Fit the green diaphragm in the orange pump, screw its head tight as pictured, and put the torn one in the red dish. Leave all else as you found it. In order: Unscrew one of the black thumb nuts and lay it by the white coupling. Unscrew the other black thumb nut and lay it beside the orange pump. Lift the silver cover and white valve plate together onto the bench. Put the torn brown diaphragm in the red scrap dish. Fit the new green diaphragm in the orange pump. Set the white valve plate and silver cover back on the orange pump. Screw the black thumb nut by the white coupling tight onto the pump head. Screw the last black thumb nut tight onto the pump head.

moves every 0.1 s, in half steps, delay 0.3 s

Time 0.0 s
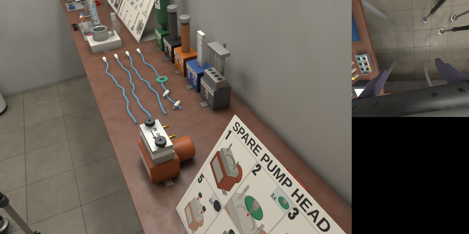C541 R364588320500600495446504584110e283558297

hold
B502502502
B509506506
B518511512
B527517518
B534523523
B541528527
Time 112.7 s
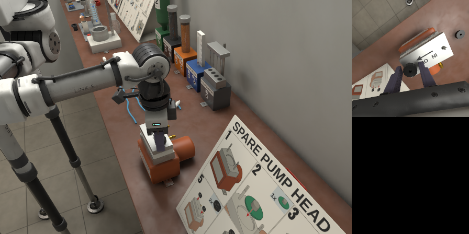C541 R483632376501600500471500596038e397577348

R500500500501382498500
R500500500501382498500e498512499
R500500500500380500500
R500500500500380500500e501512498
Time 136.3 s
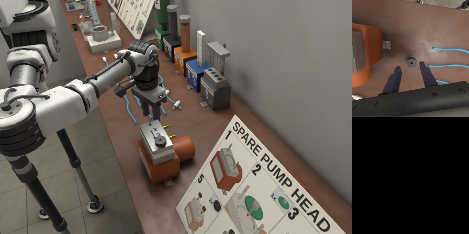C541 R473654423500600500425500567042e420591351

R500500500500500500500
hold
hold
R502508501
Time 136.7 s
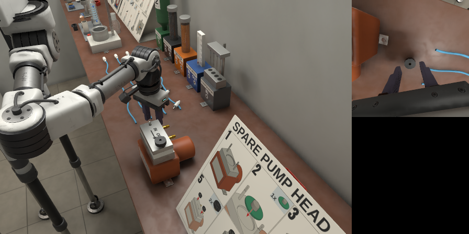C541 R474657424500600500422500562042e421592351

R502520501
R502530501e504508502
R501532498
R500528500
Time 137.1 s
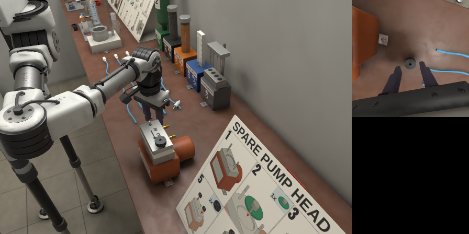C541 R474659424500600500422500563042e421593351

R500522500
R500512500
hold
R500500500
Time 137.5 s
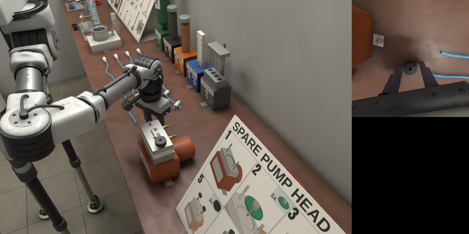C541 R474665424500600500422500562042e422596352

R500500500500500500478
hold
hold
hold
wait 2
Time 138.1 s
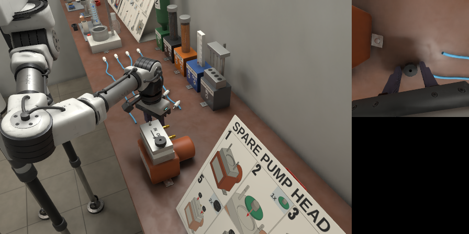C541 R474665424500600500422500562038e422596352

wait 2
R500488500500484500500
R501474498500464500500
R500460496500440500500
R499448493502420501500
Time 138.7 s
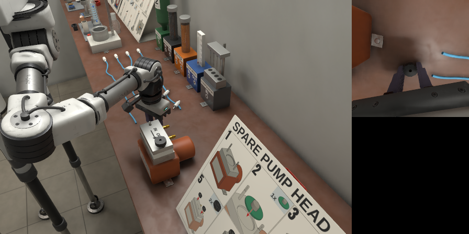C541 R474665424500600500421500561028e422595352

R500432487502408501500
R501418480500402500500e481446497
R500410475501402498500e471448496
R500410470501404498500e466462496
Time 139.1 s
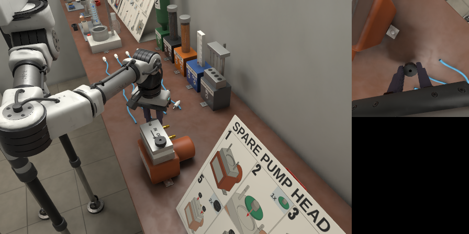C541 R474655423500600500401500516028e420587351

R501416464500404500500e470474497
R503426461500400500500e471490496
R501444455502398501500e471504496
R500460448500398500500e469514495
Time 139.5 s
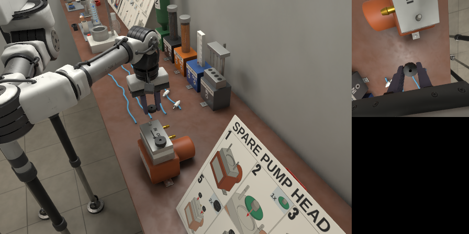C541 R474636417501600500416501446028e413578350

R502478437500400500500e460506495
R503492431500406500500e453496495
R501504444500422500500e462506495
R500514462501442498500e476518498
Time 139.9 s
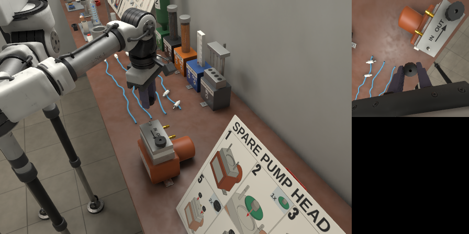C541 R475624407500600500476500403028e406580348

R502522479500468500500
R500524491
R500516500
hold
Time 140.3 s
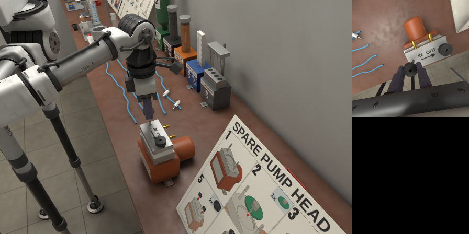C541 R475626396500600500527500404028e400582348

hold
hold
R500500500
R500504500
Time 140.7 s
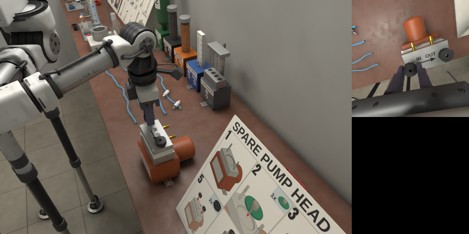C541 R475629396500600500529500404028e400583348

R500506500
R500508500
R500508500
R500510500
R500510500
R500510500
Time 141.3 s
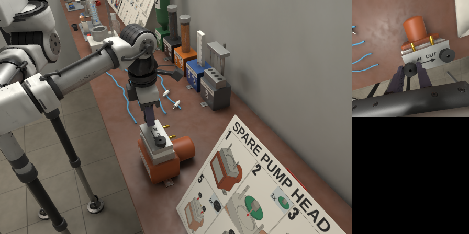C541 R475630396500600500529500404028e400584348

R500506500
R500500500
hold
hold
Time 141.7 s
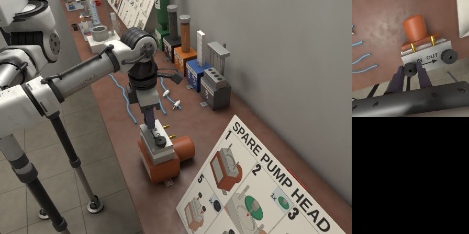C541 R475632396500600500529500404028e400585348

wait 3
R500500500500516500500
R500500500500536500500
R501500498500560500500
R501502498500580500500e499486502
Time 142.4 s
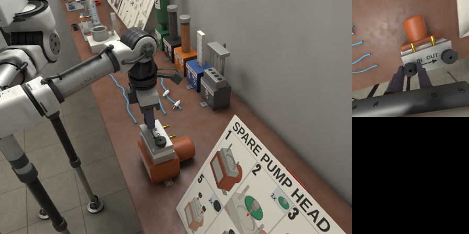C541 R475632396500600500524500403028e399585348

R501502498500600500500
R501502498499612502500e495474502
R501502498499618502500
R501502498499620502500
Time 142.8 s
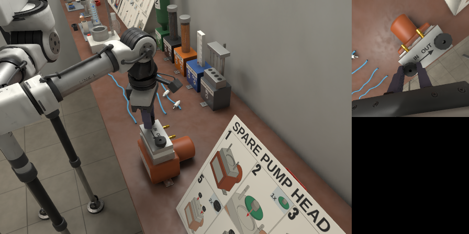C541 R475632396500600500468500405028e399583348

R501502498499620502500e498472504
R501502498499620502500
R499502497498620504500e500468504
R499502497498620504500
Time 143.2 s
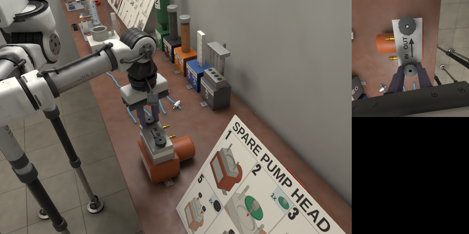C541 R475632396501600501406501465028e398578348

R499502497498620504500e497464505
R499502497498620504500
R499502497500620504500e501466507
R499502497501620503500
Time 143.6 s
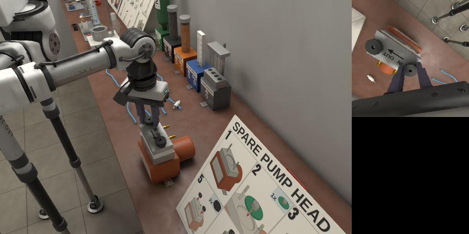C541 R475632396501600500414501552028e397571349

R498502499501620503500e499464511
R498502499501620503500
R498502499501620503500e501480507
R498502499501620503500e502500501
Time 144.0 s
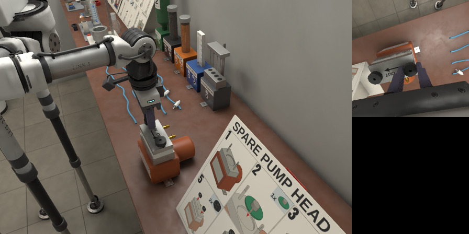C541 R475632396501600500487500599028e397564351

R498502499501620503500
R498502499501620503500e499506497
R498502499501620503500
R498502499501616503500e503492504
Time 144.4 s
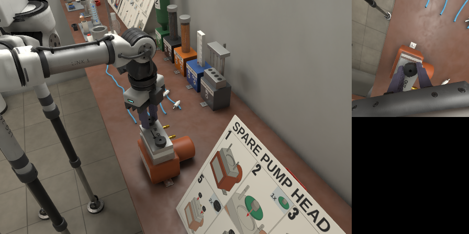C541 R475632396501600500570499572028e396561352

R498502499499606502500e504512497
R500502500499592502510
R500502500501564503500
R500502500499530502500
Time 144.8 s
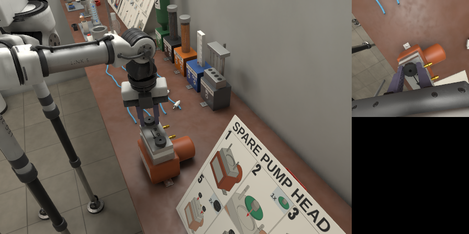C541 R475632396501600500600499494028e396562352

R500500500499478502500
R500500500500430500500
R500500500500400500500e503530490
R500500500500386500500
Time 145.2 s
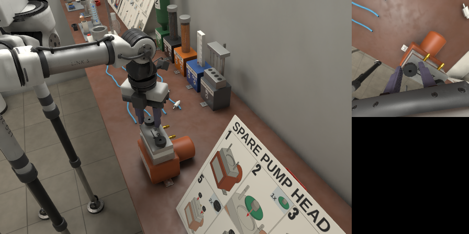C541 R475632395500600500596500473038e396562352

R500500500500382500500e504530493
R500500500500382500500
R500500500500382500500e504532493
R500500500503380499500e505530496
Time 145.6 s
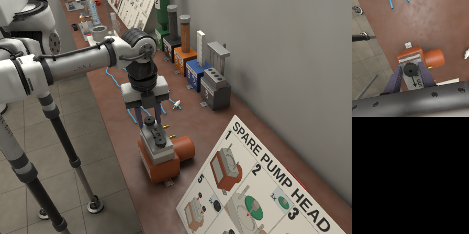C541 R475632396500600500586500552038e397569350

R500500500503380499500
R501500498500380500500e505526496
R501500498500380500500e504516497
R500500500501382498500
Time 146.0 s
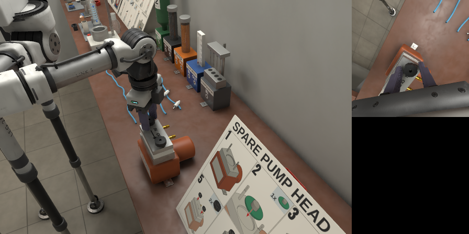C541 R475632396500600501513499599038e398577348

R499500502501382498500e505526498
R500500500500380500500
R500500500500380500500e505520498
R500502500501380498500e502514501
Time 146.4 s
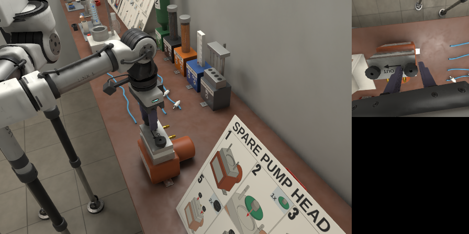C541 R475632395500600500423500564038e398582348

R500500500501380498500
R500498500501382498500e504520500
R502500501501382498500
R500502500500380500500e498486499
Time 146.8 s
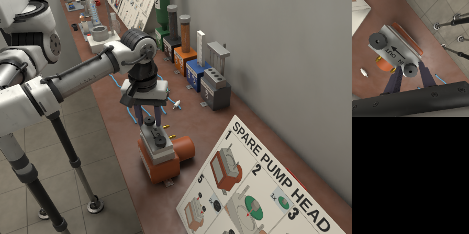C541 R475632395500600500400500491038e399586348

R500502500500380500500e496474500
R498500499501384498500
R500500500501394498500e498514499
R500498500500408500484
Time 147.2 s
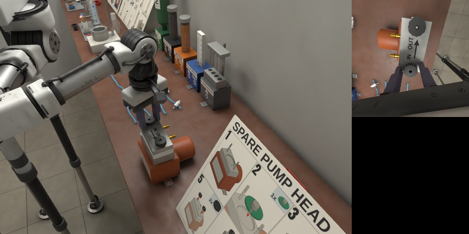C541 R475632395500600500445500416038e399585348

R500500500500436500500
R500500500500470500500
R500500500500522500500e496490500
R500500500500570500500
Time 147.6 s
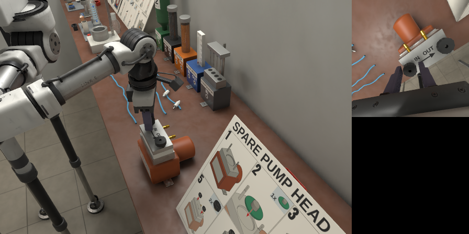C541 R475632396500600500509500400038e400588348

R501500498500600500500
R501500498499614502500
R501500498499620502492e496474500
R501500498497622501500
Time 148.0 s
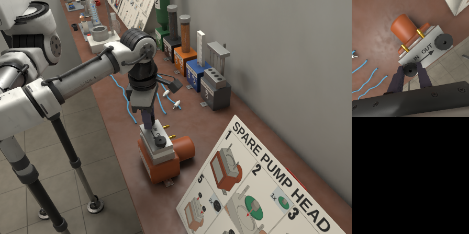C541 R475632396500600500469500405029e399586348

R501500498497622501500
R501500498499622502500e496472503
R499500497499622502500
R499500497498620504500
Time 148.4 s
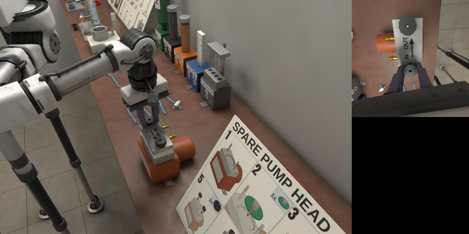C541 R475632396501600500406501465029e398582348

R499500497498620504500e503472504
R499500497499622502500
R499500497499622502500e497468505
R499500497501622503500
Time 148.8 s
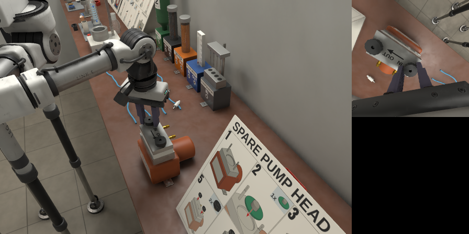C541 R475632396500600500414501551029e398576348

R499500497501622503500e496466507
R498500499499620502500
R498500499499620502500e500466509
R498500499499622502500
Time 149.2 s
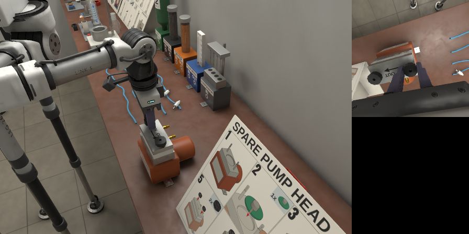C541 R475632396500600500487500599029e397570350

R498500499499622502500e498458512
R498500499499620502500e499480506
R498500499499620502500e502500501
R498500499499618502500
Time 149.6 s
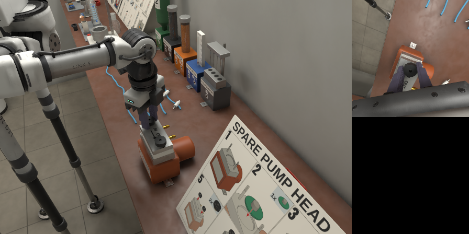C541 R475632396501600500570499572029e396563352

R500500500499608502500e504500500
R500500500501592503510e504510497
R500500500501562503500
R500500500499536502500
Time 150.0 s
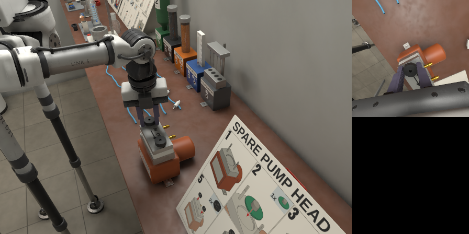C541 R475632396501600500600499494029e396562352

R500500500499516502500
hold
hold
hold
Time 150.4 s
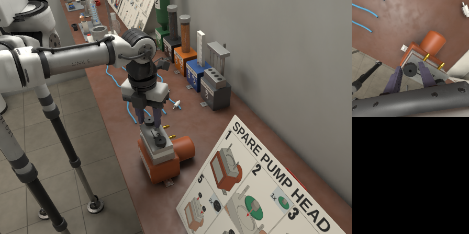C541 R475632396500600500593500462039e397562352

hold
R500500500500462500500
R500500500501422498500
R500500500503398499500e500530491
R500500500500388500500
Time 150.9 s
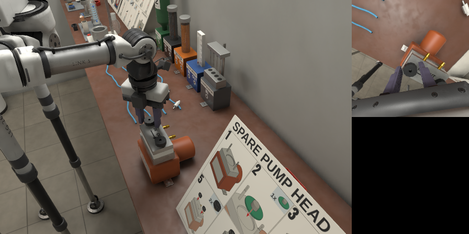C541 R475632396500600500596500473039e397563351

R500500500500382500500e502528492
R500500500500380500500
R501500498501380498500e503530495
R500500500501382498500
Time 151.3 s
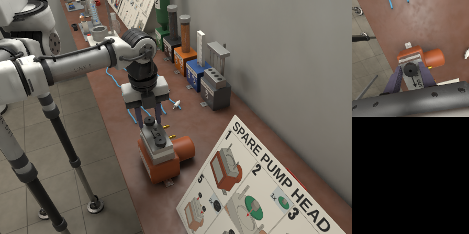C541 R475632396500600500586500551039e397570350

R500500500500382500500e503526495
R500502500500380500500
R500500500500380500500e502522496
R500500500501380498500
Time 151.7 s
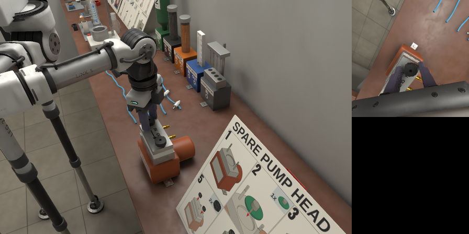C541 R475632396500600500514500599039e398576348

R500500500500380500500e502520496
R500500500500382500500
R500500500500382500500e505522498
R500500500501380498500e504520500
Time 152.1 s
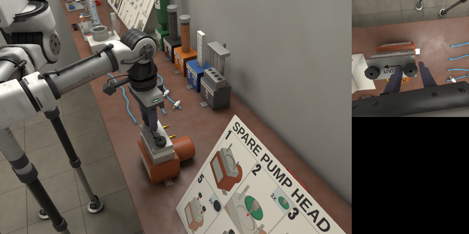C541 R475632395500600500431500572039e399582348

R500500500501380498500
R500500500500380500500
R500502500500380500500e503516499
R500500500501382498500e493478501
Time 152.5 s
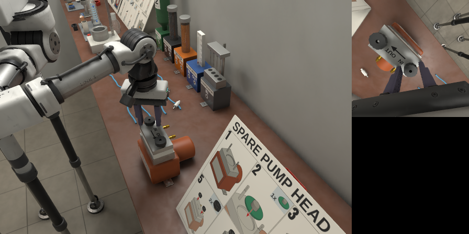C541 R475632395500600500400500491039e399587348

R500500500501382498500e493472501
R500498500500382500500
R500500500500392500500e503512499
R500502500501408498484
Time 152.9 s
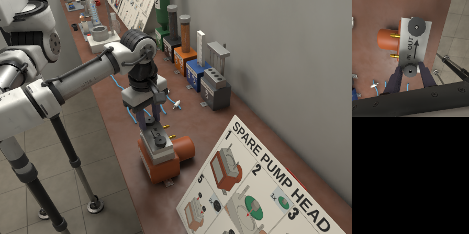C541 R475632395500600500445500417039e399585348

R500500500500438500500
R500500500500472500500
R500500500500522500500e498494499
R501500498500568500500
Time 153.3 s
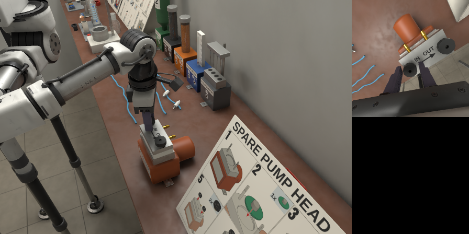C541 R475632395500600500508500400032e400589348

R501500498500600500500e495480502
R501500498499614502500
R501500498499620502490e497478501
R501500498499620502500
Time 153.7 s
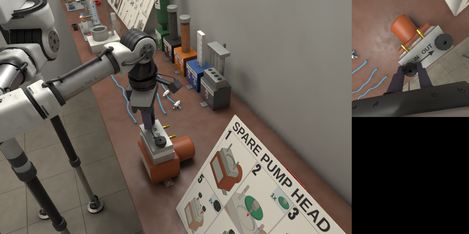C541 R475632396500600500468500405029e399586348

R501500498499620502500e499476502
R501500498499620502500
R501500498499622502500e498470504
R499500497498622504500
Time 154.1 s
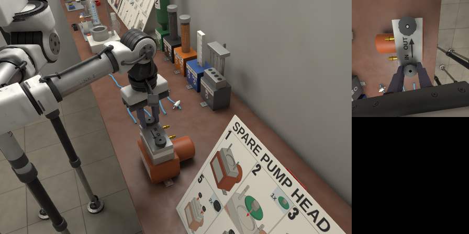C541 R475632396500600501406501465029e398582348

R499500497498620504500e498468504
R499500497498620504500
R499500497501620503500e497470505
R501500498501622503500
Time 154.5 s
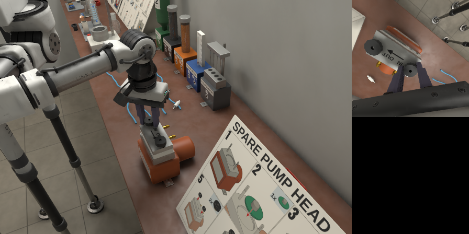C541 R475632396501600500414501551029e397577348

R499500497501622503500
R498500499501620503500e498466508
R498500499501620503500
R498500499499622502500
